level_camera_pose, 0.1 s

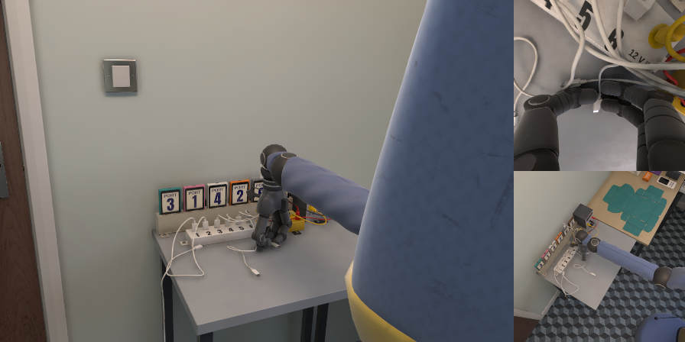R 62 602 1145, 0 100 0, 60 0 80, 3, tips 0 -14 156, 15 11 158, -15 13 158. Base. Camera 602, 1 31 95, 100 -4 0
R515650536500600500560500580003t500500500i500500500m500500500 B500500500

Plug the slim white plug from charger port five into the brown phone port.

R515651536500600500560500580000t500505497i500496498m500493498
